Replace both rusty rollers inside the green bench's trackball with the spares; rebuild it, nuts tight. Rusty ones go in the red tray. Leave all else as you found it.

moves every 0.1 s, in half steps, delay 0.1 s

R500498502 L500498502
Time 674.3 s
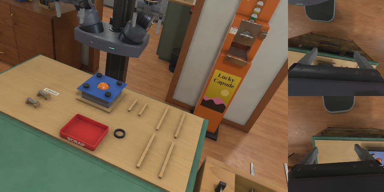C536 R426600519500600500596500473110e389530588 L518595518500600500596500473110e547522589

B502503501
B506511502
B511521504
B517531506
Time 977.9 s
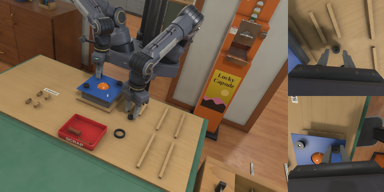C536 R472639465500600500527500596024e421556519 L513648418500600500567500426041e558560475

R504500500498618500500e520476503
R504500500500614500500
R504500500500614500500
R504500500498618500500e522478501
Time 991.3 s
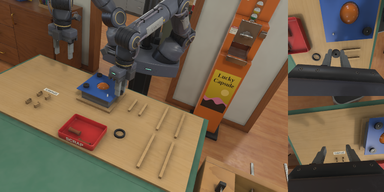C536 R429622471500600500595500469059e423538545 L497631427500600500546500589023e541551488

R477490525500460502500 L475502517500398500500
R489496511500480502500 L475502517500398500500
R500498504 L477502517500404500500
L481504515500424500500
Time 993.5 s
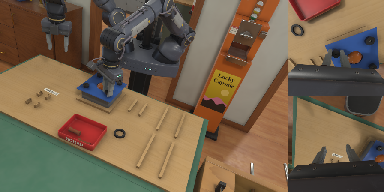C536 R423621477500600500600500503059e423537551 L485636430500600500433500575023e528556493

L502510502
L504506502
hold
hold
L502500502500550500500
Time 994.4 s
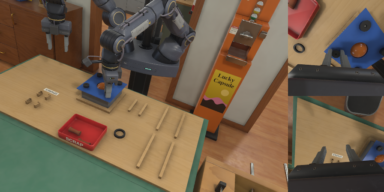C536 R423621477500600500600500503059e423537551 L485638431500600500484500599023e530556491

L504500500500616500500
L502500500500618500500
L502500500500616500500
L502500500500614500500
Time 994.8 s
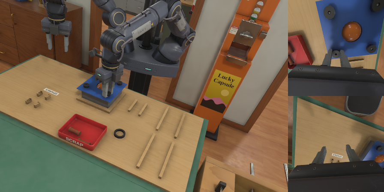C536 R423620477500600500600500503059e423537552 L485638431500600500568500574023e535556488

L502500498500614500500
L502500498500616500500
L500500498500616500500
L500500498500618500500
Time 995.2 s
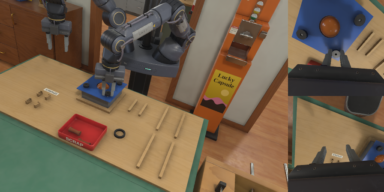C536 R423620477500600500600500503059e423537551 L486638431500600500600500496023e539557485

L500500498500616500500
L500500498500614500500
L498500498500618502500
L498500500498616502500
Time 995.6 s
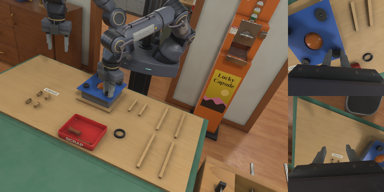C536 R423620477500600500600500503059e423537551 L486638431501600500560500420023e542559482

L498500500498616502500
L498500500500616502500
L498500502500616502500
L498500502500614502500e515518483
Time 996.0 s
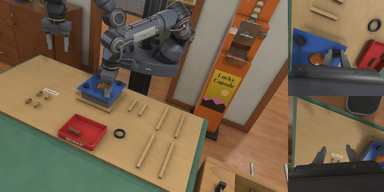C536 R423620477500600500600500503059e423537551 L486638431501600500476500403023e545561479

L498500502500616502500
L498500502500614502500
L498500504500618500500
L500500504500616500500
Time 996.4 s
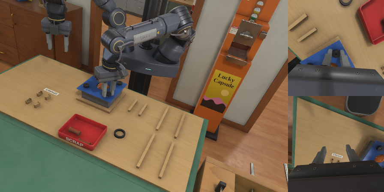C536 R423620477500600500600500503059e423537552 L486638430500600499410500457023e548564476

L500500504500614500500
L500500504500616500500
L500500504502610500510
L502500504502568500500
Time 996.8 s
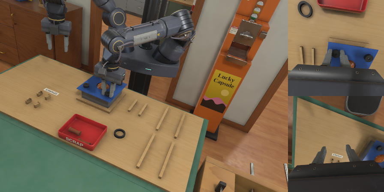C536 R423621477500600500600500503059e423537552 L486638430500600499409500542023e550566474

L502500502500524500500
hold
L502498502500492500500
L502498502500450500500
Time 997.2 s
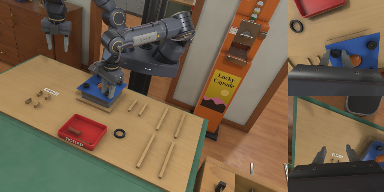C536 R423621477500600500600500503059e423537552 L485638431500600500426500567033e550567474

L502498502500406500500
L502496502500388500500
L504498502500386500500e494494504
L504498500500384500500
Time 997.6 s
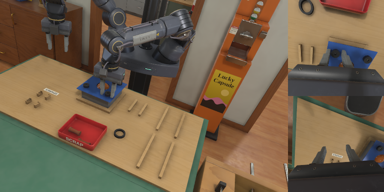C536 R423621477500600500600500503059e423537552 L485638431500600500401500515033e549565475

L502500500500382500500
L502498502498386500500
L502498502498384500500
L502498502500386500500
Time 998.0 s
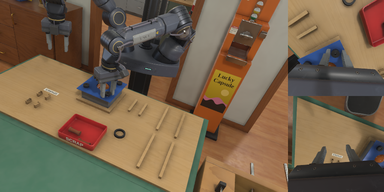C536 R423621477500600500600500503059e423537551 L485638431500600500426500433033e547563477

L502498502500382500500
L504498502500384500500
L504498502500384502500
L502498502500386502500
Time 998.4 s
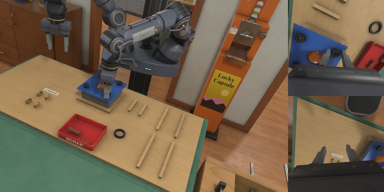C536 R423621477500600500600500503059e423537551 L485638431500600500505500400033e544560480

L502498502500386500500
L502498502500386500500
L502498502500384500500e488500507
L504498500500384500500
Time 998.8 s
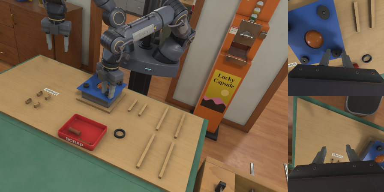C536 R423621477500600500600500503059e423537551 L485638431500600500580500440033e541558483

L502498502500382500500
L502498502500382500500
L502498502500384500500
L502498502500384500500
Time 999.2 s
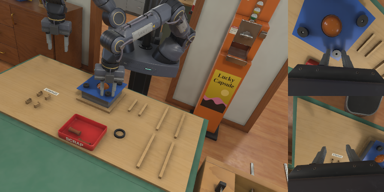C536 R423620477500600500600500503059e423537552 L485638431500600500597500523033e538557485

L502498502500386500500
L504500502500382500500
L504500502498382500500
L504500502498384500500
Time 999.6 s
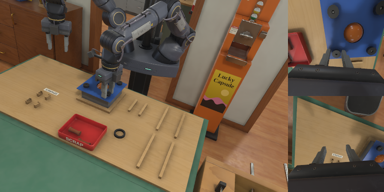C536 R423621477500600500600500503059e423537552 L485638431500600500543500590033e534556488

L502498502500384500500
L502498500500386502500
L502498500500390502467
L502498502500434500500
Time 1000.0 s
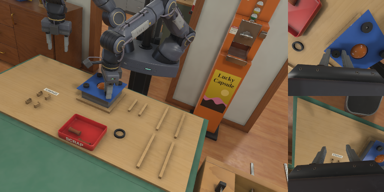C536 R423621477500600500600500503059e423537552 L485638431500600500458500591033e530556492

L502498502500478500500
hold
hold
L502498502
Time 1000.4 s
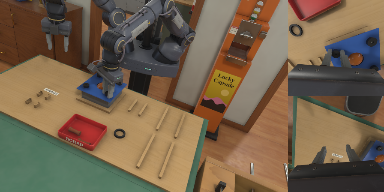C536 R423621477500600500600500503059e423537552 L486638431500600500433500574024e528556493

hold
hold
L502500502500550500500
L502500502500598500500
L502500502500614500500
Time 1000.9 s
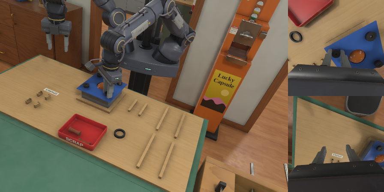C536 R423620477500600500600500503059e423537552 L485638431500600500454500589024e529556492

L502500502498616500500
L502500500498616500500
L502500500500616502500
L502500500500614502500
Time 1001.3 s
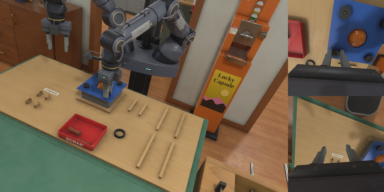C536 R423620477500600500600500503059e423537552 L485638431501600500539500592024e533556489

L502500500500618500500
L502500500500616500500
L502500500500614502500
L502500500500614502500
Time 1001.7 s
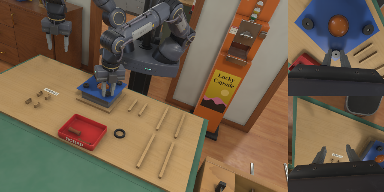C536 R423620477500600500600500503059e423537551 L486638431500600500596499528024e536557486

L500500498500616502500e521512479
L500500498500616502500
L500500500500616502500
L500500500500616502500
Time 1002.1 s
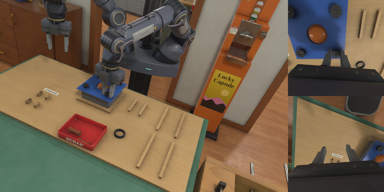C536 R423620477500600500600500503059e423537551 L486638431500600500582500443023e541558483

L500500500500616502500
L500500500500614500500
L500500500500614500500
L500500500500616502500
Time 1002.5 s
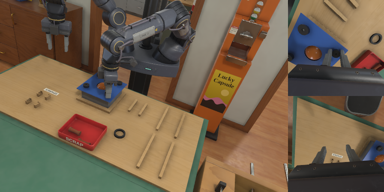C536 R423621477500600500600500503059e422537551 L486638431501600500509500400023e544560480

L500500502500616502500
L500500502500616502500
L500500502500616500500
L500500502500618500500
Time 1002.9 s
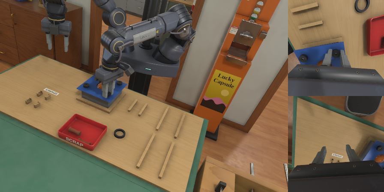C536 R423621477500600500600500503059e423537551 L486638431500600500429500430023e546562478

L500500502500616502500
L500500502500614500500e511520487
L500500502500616500500
L500500502500616500500
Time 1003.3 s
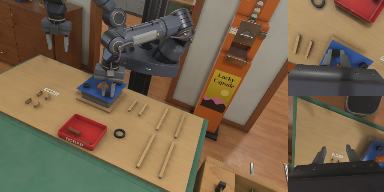C536 R423621477500600500600500503059e423537551 L486638431500600500401501510023e549565475

L500500502500608500510
L500500502502570500500
hold
L500500502500504502500
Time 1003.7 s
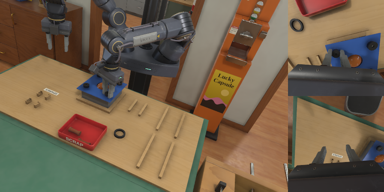C536 R423620477500600500600500503059e423537552 L486639431500600500426500567029e550568473

L502498502500492502500
L504498502500450500500
L504498502500406500500
L502498502500386500500
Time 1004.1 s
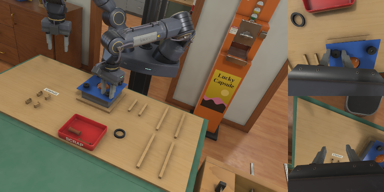C536 R423620477500600500600500503059e423537552 L485639431500600500411500546033e550567474

L502498502500386500500
L502498502500384500500
L502498502500382500500e492496506
L502498502500382500500
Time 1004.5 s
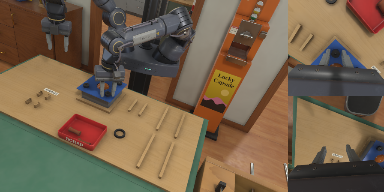C536 R423621477500600500600500503059e423537552 L485639431500600500408500462033e548564476

L504498502500384500500
L504498502500386500500
L502498502500384500500
L502498502500384500500
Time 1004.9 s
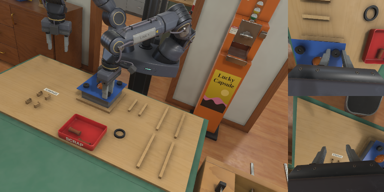C536 R423620477500600500600500503059e423537552 L486639431500600500471500404033e546562478

L502498502500382500500
L502498502500386500500
L502498500500384500500
L504498500500384500500
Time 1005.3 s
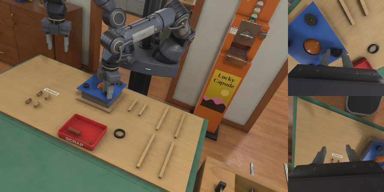C536 R423620477500600500600500503059e423537552 L485639431500600500556500417033e543560481

L502498502500386500500
L502498502500386500500
L502498502500384500500
L504498502500384500500
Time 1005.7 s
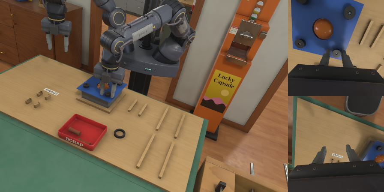C536 R423621477500600500600500503059e423537552 L485638430500600500600500491033e539558484

L502498502500386500500
L502500502498386500500
L502500502498384500500
L504498502500382500500e488500507
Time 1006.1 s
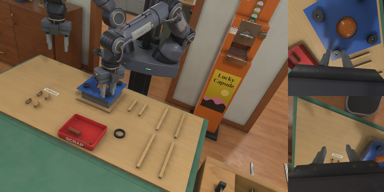C536 R423621477500600500600500503059e423537552 L485639431500600500571500571033e535557487

L502498502500386502500
L502498500500386502500
L502498502500384500500
L502498502500384500500
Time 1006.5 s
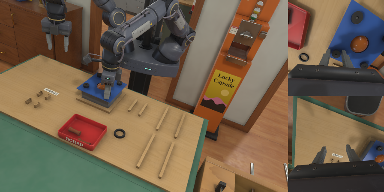C536 R423621477500600500600500503059e423537551 L485638430500600500490500599033e532556490

L502498502500394500467
L504498502500434500500
L502498502500478500500
L502498502
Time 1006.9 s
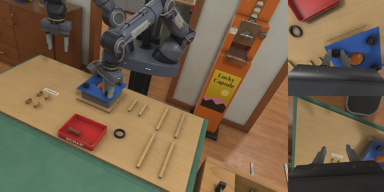C536 R423621477500600500600500503059e423537551 L486638431500600500434500575025e529556492

hold
hold
L502500502500550500500
L502500502500598500500
L502500502500614500500
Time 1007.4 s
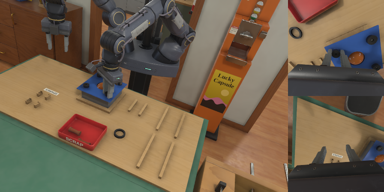C536 R423620477500600500600500503059e423537551 L485638431500600500446500584024e529556492

L502500502500616500500
L502500502500616500500
L502500500500616502500
L502500500500618502500
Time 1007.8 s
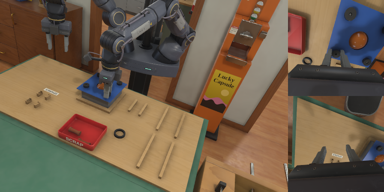C536 R423620477500600500600500503059e423537551 L485638431501600500528500596024e533556489

L502500500500616500500
L502500500500616500500
L502500500500616500500
L502500500500616500500
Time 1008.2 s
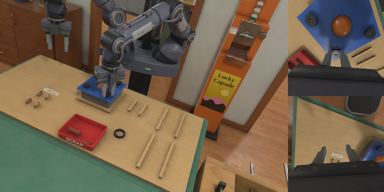C536 R423620477500600500600500503059e423537551 L486639431500600500593500538024e537557486

L500500500500616500500
L500500500500614500500
L500500500500616500500
L500500500500614500500
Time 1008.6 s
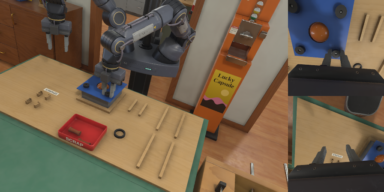C536 R423620477500600500600500503059e422537551 L486639431500600500588500452024e540558483

L500500500500614502500
L498500500500616502500e517518483
L498500500500614502500
L498500500500616502500
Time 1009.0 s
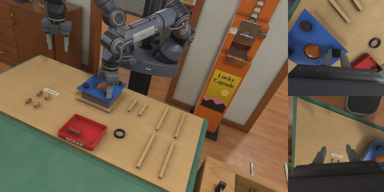C536 R423621477500600500600500503059e423537551 L486639431501600500520500402024e544560480

L498500502500614500500
L498500502500616500500
L498500502502616500500
L500500502502616500500
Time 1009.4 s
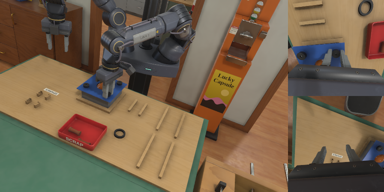C536 R423620477500600500600500503059e423537552 L486639431500600499437500422024e547563477

L500500502500616500500
L500500502500616500500
L500500502500616500500
L500500502500616500500
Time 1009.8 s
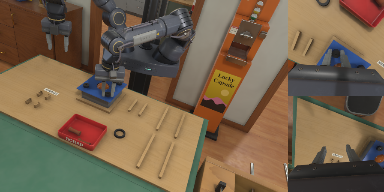C536 R423620477500600500600500503059e423537552 L486639430500600500400500500024e549565475

L500500502500608500510
L500500502500566500509
L502500502500526500500
Le502510494
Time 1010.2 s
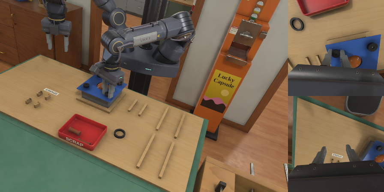C536 R423620477500600500600500503059e423537552 L486639431500600499425500566024e550567474

hold
R504498502
L502498502500490500500
L502498502500450500500
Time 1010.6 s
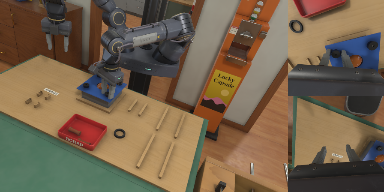C536 R423621477500600500600500503059e423537552 L485639431500600500426500567033e551568473

L502498502500408500500
L502498502500388500500
L502498502500386502500
L504498502500386502500
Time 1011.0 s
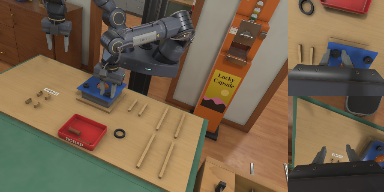C536 R423621477500600500600500503059e423537552 L485639431500600500401500515033e549566475

L504498502500386500500
L502498502500384500500
L502498502500384500500
L502498502500382500500
